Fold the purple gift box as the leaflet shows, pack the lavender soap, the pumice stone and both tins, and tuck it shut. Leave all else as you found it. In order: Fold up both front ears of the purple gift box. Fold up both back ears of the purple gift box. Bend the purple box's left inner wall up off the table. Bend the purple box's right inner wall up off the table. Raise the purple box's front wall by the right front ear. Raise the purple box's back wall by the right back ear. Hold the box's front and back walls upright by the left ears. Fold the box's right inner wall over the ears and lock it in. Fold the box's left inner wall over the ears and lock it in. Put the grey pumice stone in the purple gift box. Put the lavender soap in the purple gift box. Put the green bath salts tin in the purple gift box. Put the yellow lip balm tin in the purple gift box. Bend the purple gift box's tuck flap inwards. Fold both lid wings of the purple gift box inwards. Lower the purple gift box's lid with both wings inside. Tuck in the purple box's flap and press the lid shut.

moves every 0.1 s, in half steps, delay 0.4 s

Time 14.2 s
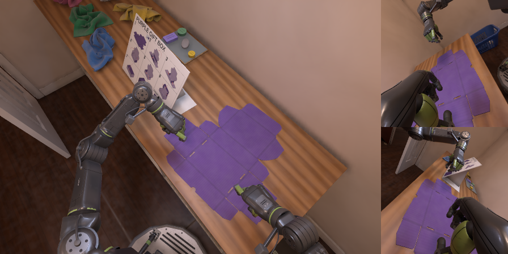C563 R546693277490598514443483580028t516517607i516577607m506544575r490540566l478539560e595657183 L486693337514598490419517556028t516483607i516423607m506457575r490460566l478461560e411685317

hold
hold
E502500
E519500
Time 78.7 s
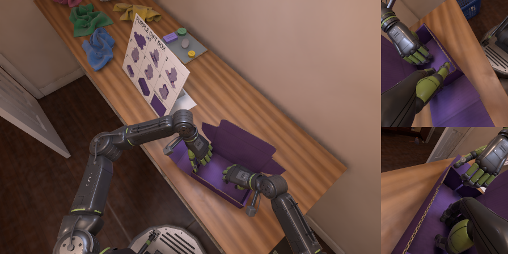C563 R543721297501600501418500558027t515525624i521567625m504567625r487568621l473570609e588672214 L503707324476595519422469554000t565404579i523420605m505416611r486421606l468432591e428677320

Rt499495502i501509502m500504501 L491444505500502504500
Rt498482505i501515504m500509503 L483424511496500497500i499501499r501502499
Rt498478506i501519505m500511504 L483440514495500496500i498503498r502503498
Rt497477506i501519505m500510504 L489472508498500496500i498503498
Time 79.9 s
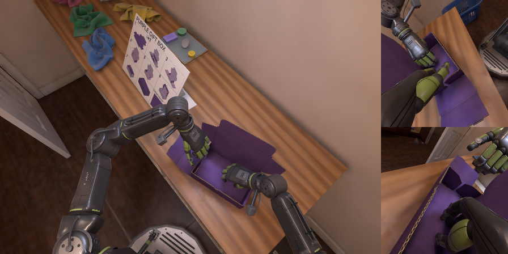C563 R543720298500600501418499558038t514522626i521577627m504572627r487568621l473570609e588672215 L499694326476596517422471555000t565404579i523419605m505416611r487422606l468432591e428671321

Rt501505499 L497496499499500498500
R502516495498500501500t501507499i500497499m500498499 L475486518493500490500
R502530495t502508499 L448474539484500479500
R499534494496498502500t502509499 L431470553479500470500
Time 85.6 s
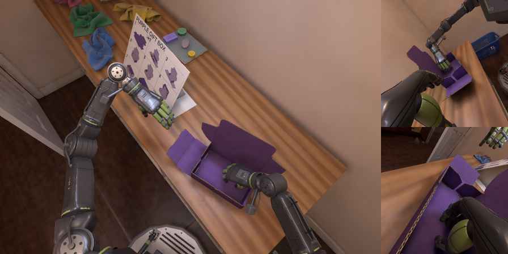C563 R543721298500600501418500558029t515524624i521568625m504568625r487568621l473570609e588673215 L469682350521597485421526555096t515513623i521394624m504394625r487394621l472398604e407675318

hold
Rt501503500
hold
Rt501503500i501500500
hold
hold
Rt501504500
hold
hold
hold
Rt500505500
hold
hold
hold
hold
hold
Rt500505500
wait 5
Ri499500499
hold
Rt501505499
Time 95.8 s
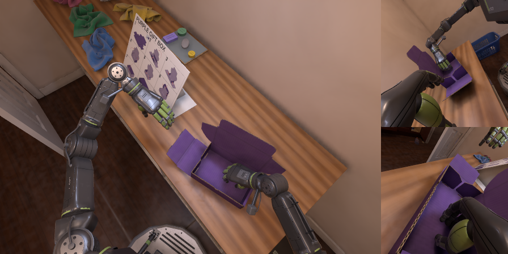C563 R544721298500600501418500558026t515526624i521567625m504568625r487568621l473570609e588673215 L469682350521597485421526555096t515512623i521394624m504394625r487394621l472397603e407675318

L503554496498498496500t500498499i500501499r500505500l500502501
L503554496498498496500t500498499i500503499m500504500
L503554496497498495500t500496500i500504500m500505500r500506500l499502501
L508550494497498495500t500496500i500505500m500505500
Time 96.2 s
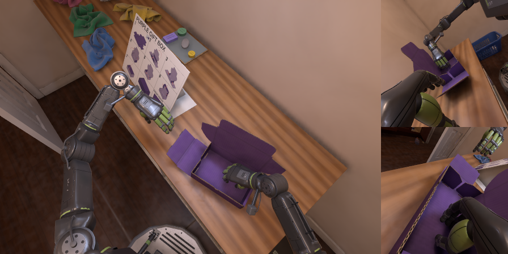C563 R543721298500600501418500558026t515526624i521567625m504568625r487568621l473570609e588673215 L469693348524596484421529554091t515505625i521400626m504397626r488399621l473402605e402680316

L515542490494498494500t500491501i500505501m500502500r500505500l500503501
Ri501501500 L534522479493500490500t500477500i500511501m500505500e500516496
L552502470492500489500t500497500i500504500r500503500l500503501
L558490464491500487500l500502501
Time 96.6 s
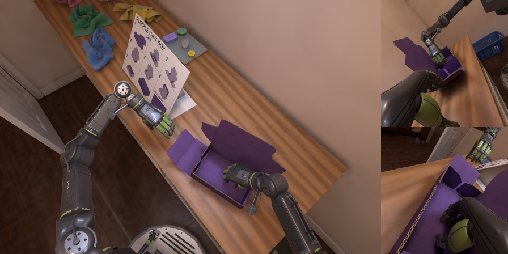C563 R543721298501600501418500558026t515526624i521567625m504568625r487568621l473570609e588673215 L470706347528594482421533552081t515501624i521404625m504405625r488405621l472405607e399688313

L560488463490500485500t500501499i500500499m499502500r500504500l500503501
L558484464490500485500t500502499m499502500
Ri500500501 L556478465490500485500t500498500i500504500m499504500r500504500l500504501
Rt501505500 L557474467491500487500t500495500i500504500m500503500
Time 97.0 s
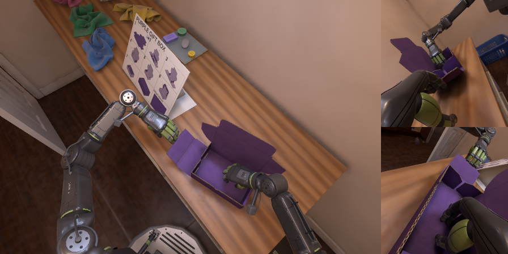C563 R544721298501600500418500558026t515526624i521567625m504568625r487568621l473570609e588673215 L476710343534591478423540550059t515486625i521413626m505411625r488409621l472407608e399690312

L557474467492500489500t500487499i500507500m500504500r500504500l500504500
Rt501505499 L556476465495500491500t501478497i500510499m500506499e517506502
L558480464496500493500t501482497i500510499m500507499r500503500l500502500e518502504
Ri499501500 L556490465t499509501i500497501m500501501l500501500e524508503
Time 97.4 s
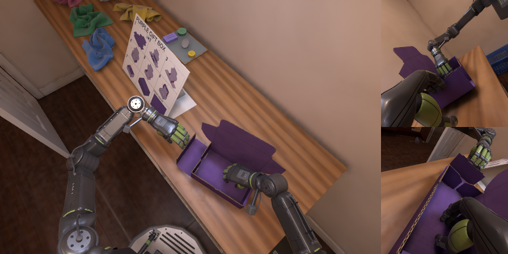C563 R544721298501600500418500558026t515527624i521568625m504568625r487568621l473570609e588673215 L489705335544585471429553546063t515491624i521413625m504413625r488413621l472411609e402695312

Rt501506499 L553502467t499515502i501494501m500499501r500502500l500502500e526512502
L548512472501498502500i501492501e523510501
L541518476506500506500t500504500i501497500m500501500r500502500l500502500e520502503
Ri500501500 L533524482514500513500
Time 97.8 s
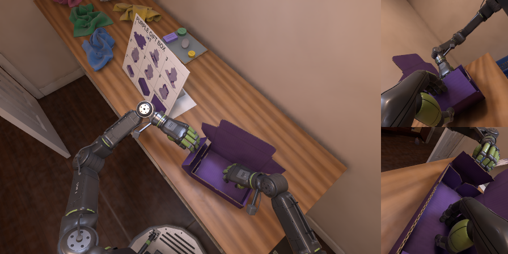C563 R543721298500600501418500558026t515526624i521566626m504568625r487568621l473570609e588673215 L502700326550580467433560544032t516471622i521426624m504422624r488417621l472415609e408697313

L525528487522498520500t500498500i500503500m500503500r500503500l500502500
Rt502506500 L519528492526498523500t500493500i499503500m500500501
L515528494528498523500t501486498i499507499m500502500r500504500l500504500
L512528496528498523500t500493499i499502499m500501500
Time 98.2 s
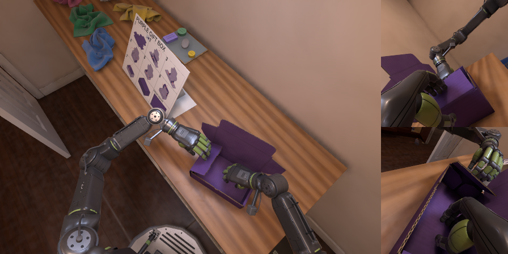C563 R543721297500600501418499558026t514526624i521567625m504568625r487568621l473570609e588673215 L512702320548582469432557546053t515486624i522418626m504419625r488419621l472418609e413697314

L506526499528496523500t500495500i500504500m500503500r500505500l500505500
L504522503527496522500t500498500i500503500m500503500r500504500l500504500
L502518504524496519500
L501516502521496518500t500497500i500504500m500503500r500503500l500503500
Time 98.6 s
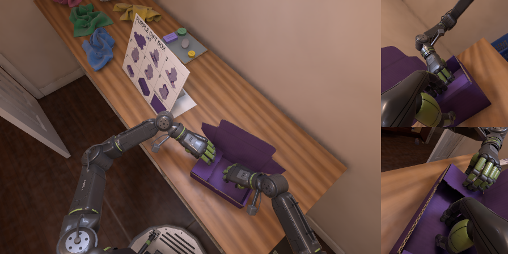C563 R543721297500600501418500558026t515527624i521568625m504568625r487568621l473570609e588673215 L515708318536592485424538553044t515480624i521421625m504421625r488422621l472420609e415694315

Rt502505500 L501516502519496519500t500497500i500504500
L502514504517496518500t500497500m500502500r500503500l500502500
L500512504516496517500t500497500i500504500m500502500r500503500l500502500
Rt502504500 L499512503515496515500t500497500i500504500m500503500l500503500
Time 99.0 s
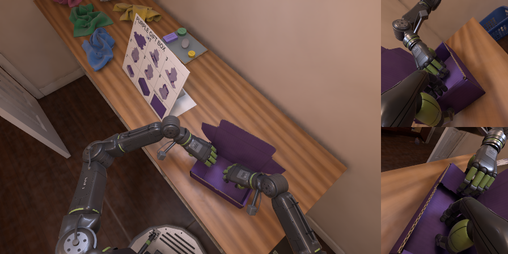C563 R544721297500600501418500558026t515527624i521568625m504568625r487568621l473570609e588673215 L515713319519598507418512556036t516475623i521424625m504424625r488427621l472425609e418689317

Ri500499500 L497512504511496512500r500502500
L498510505506498508500r499500500
hold
hold
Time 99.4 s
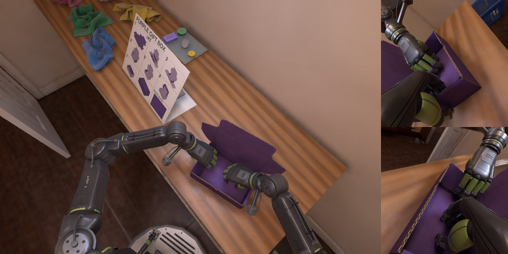C563 R544721297500600501418500558025t515527624i521568625m504568625r487568621l473570609e588673215 L514715319507598519416496554031t516472623i521426625m504426625r488430621l472428609e421686318

Rt502503500
Lr501500500
hold
hold
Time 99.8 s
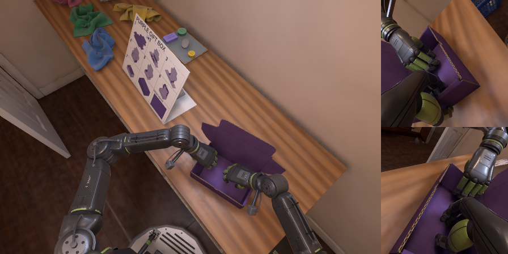C563 R544721297500600501418500558026t515527624i521568625m504568625r487568621l473570609e588673215 L514716320502597524416488552027t516470624i521427625m504428625r487430621l472430609e423685319

Rt502503500i500498500
hold
hold
Rt502503500
Rt502503500
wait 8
Ri500499499
hold
Rt502502500
Ri500501500
hold
Ri500501501
hold
hold
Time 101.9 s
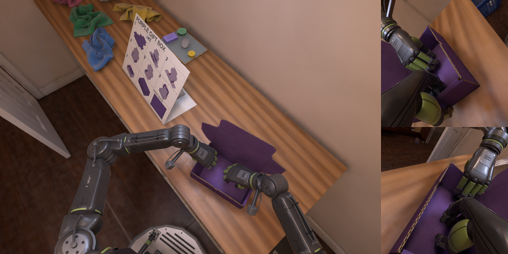C563 R544721297500600501418500558025t515527624i521566625m504568625r487568621l473570609e588673215 L514716320502597524416488552027t516470624i521427625m504428625r488430621l472430609e423685319

hold
Ri500502500
Rt502501501
hold
hold
hold
hold
hold
hold
Ri500499500
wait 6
Rt502500501
hold
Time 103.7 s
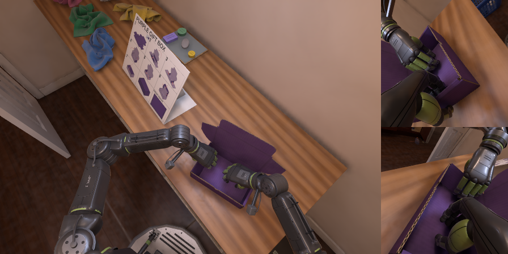C563 R543721298501600501418500558026t515526624i521567625m504568625r487568621l473570609e588673215 L514716320502597524416488552027t516470624i521427625m504428625r488430621l472430609e423685319

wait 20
L497504506497502495500
L495502507493502488500
L493500508491504484500
L493500508493504483500i500503499
Rt502499500 L493498508493504483500i500504499e470506495
L493496508493504483500t500496499i500507499m500504499l500502500
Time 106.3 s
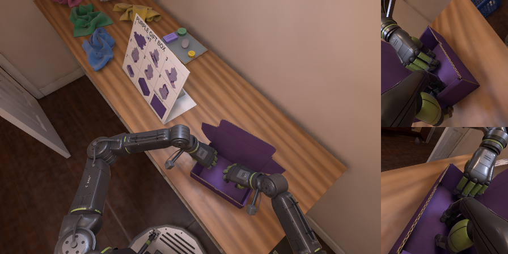C563 R544721298500600501418500558025t515527624i521567625m504568625r487568621l473570609e588673215 L514716320505597523416491553027t516470624i521427625m504428625r488430621l472430609e421686318

L493496508493504483500t500495499m500505499
Rt501500501i500501500 L493496508493502483500t500495499i500508499
L495496507495502487500t500495499i500508499m500505499l501501500
L495496507499502489500t500495499i499509499m500505499r500501500l501502500
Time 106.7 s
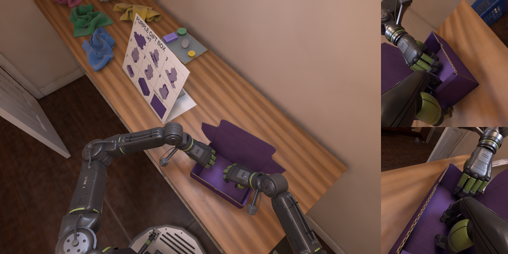C563 R544721298501600501418500558026t515526624i521567625m504568625r487568621l473570609e588673215 L514716320517597518417504556028t516470624i521426625m504427626r488430621l472430609e415688317

Ri500501501 L497496506500502491500t500494498i499510498m500506498
L497496506500502491500t500493498i499511498m500507499r500501500l500502500
L498494508499502489500t500492497i500512497m500507498r500502500
Rt501500501i500501500 L498494508499500489500t500492497
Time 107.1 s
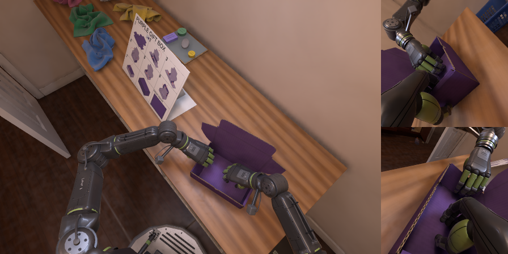C563 R543721298500600501418500558026t515526624i521567625m504568625r487568621l473570609e588673215 L513716321526595514419514558022t516465623i521428626m504429626r488430621l472432609e412690316

L498494508501500493500t500490497i500512497m500507498r500502500l500501500
Lt500489496i499512497r500502499
L498494505t500489496i499513497m501507498r500503499
Lt500487495i499514496m501508497l500501500
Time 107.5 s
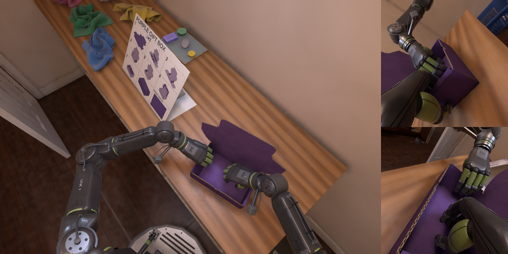C563 R543721298500600501418500558026t515526624i521566625m504568625r487568621l473570609e588673215 L513715321533594513422519559019t516463622i521429626m504430626r488431621l473434609e410692315

Lt501486495r500502500
Lt501485494i499514496
Lt501484493i499515496m500508497l500501500
Lt501483493r500503499l500502500
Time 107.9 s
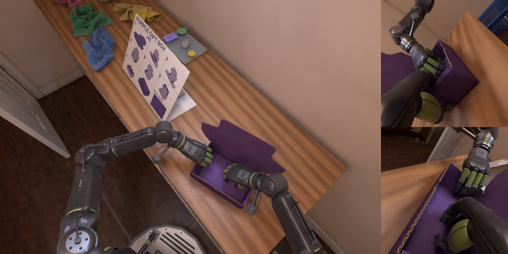C563 R543721298500600501418500558026t515526624i521567625m504568625r487568621l473570609e588673215 L513715321535593513422521559017t516462622i521430625m504431626r488432621l472434609e409693315

L498492505497500495500t501483493i500516496m500509497
L499490507497502490500t501482492l501503499
L498490508497502490500t501480491i500517495m500510497
L497488506497502490500t501479491i499518495
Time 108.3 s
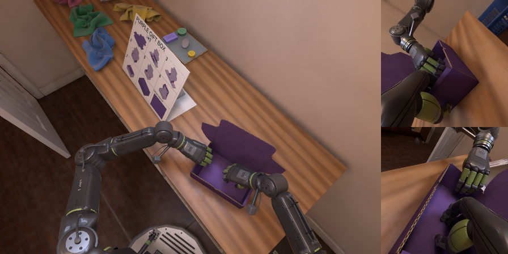C563 R543721298500600501418500558026t515526624i521567625m504568625r487568621l473570609e588673215 L513716321535593513422521559015t516462622i521431625m504432625r488433621l472435609e409693315

Ri500501500 L498488505496502488500t501478490i499518494l500502500
L499486507497502486500t501477489i498519494m500510496
L498486508497500486500t501475488i498520493m500511496r500503500
L499484507496500488500
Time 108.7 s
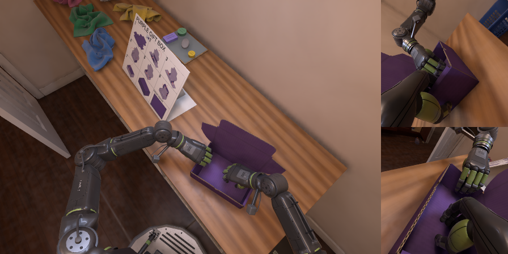C563 R543721298500600501418500558026t515526624i521567625m504568625r487568621l473570609e588673215 L513715321539592511424525561014t517461622i522432626m504433626r488433621l473435609e408694314

Lt502474487m501511496l501504499
Lt502472486i500521493r500505499
Ri501501501 L498486505
Lt502470485i500521492m500512495
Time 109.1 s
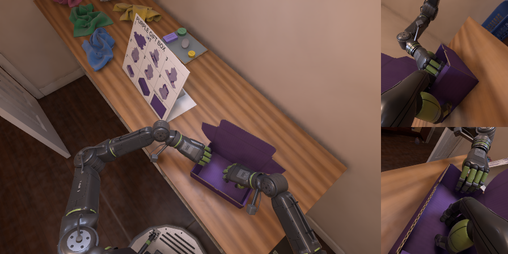C563 R543721298500600501418500558026t515526624i521568625m504568625r487568621l473570609e588673215 L513715321545589508428531561013t516461622i521433626m503433626r488434621l472435610e407696313

hold
Lt501476489i499517495m500509497l501503499
Rt500500501i500501500 Lt500492497i499506499m501503499r500501500l500501500
L500486504502498495500t500501500i500499500m501499500r500499500l500499500
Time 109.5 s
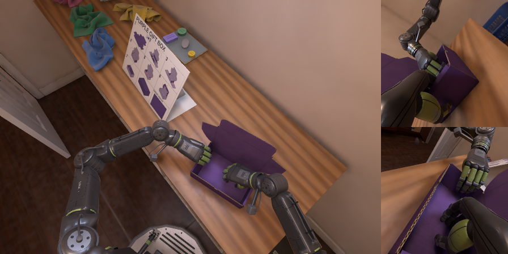C563 R543721298500600501418500558026t515526624i521568625m504568625r487568621l473570609e588673215 L513715321546589507428532562013t517461622i521434626m504434626r487435622l472435609e407696313

L501492506513496491500
L503500505527494488500
L504508507533494489500r500501500
Ri500499500 L504514507533494489500t498505502i499504499m500503499r500506500l500503500
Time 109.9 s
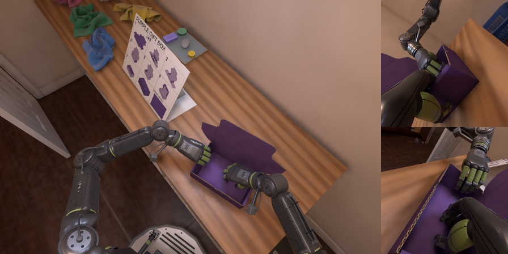C563 R543721298500600501418500558026t516526625i521567626m504568625r487568621l473570609e588673215 L513715321546589507428532562013t517462622i522433626m504434626r487435622l473435609e407696313

L504516507533492489500t498501501i499506499m500504499
L504516507534492491500t499495499i499509498m500505498r500503499
L502512508522496495500t499504500i499506499m500504499r501500499l500498500
Rt502500500i499500499 Lt499506501i500506500
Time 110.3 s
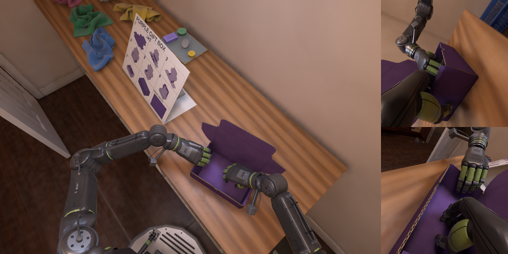C563 R543720298501600501418500558026t515526625i521568626m504568625r487568621l473570609e588673215 L514715322551583523428526564017t517463622i522430626m504432626r487433622l473434609e403696312

Lt501489497i499509498m500504499r501502499l500501500
Lt503470488i499518494m500509497r500504499
Lt506459478i499524490m500512495r500505498
Rt502499501i501500501 Lt505464480r500505498
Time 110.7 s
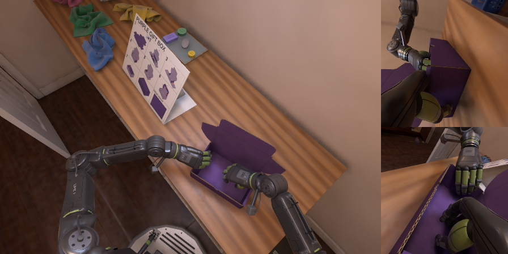C563 R543720298501600501418500558026t514527625i521567626m504568625r487568621l473570609e588673215 L515716323555573542427517566016t516465623i521432626m504434625r487436622l473436609e400697310

Lt505465480i499522491m500512495r500505498l500502500
hold
Ll500503499
Ll500503499
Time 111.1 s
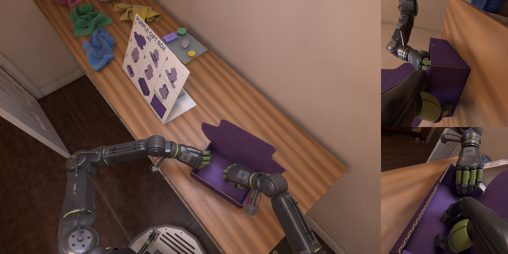C563 R543721298501600501418500558026t515527624i520567625m504568625r487568621l473570609e588673215 L515716323554573541427517566010t515461623i521436625m504437625r488437621l473437609e400697310

Ri500501500
L500508504502502495500
L500506504499504494500
L500504504499504494500
